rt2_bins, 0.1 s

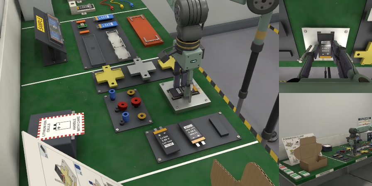R 567 290 37, 0 0 -100, 20 -98 0, 39. Base. Camera 758 946 589, -6 -76 -65, -99 11 -3

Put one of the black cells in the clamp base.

0 128 128 127 128 128 128 184 128 128 128
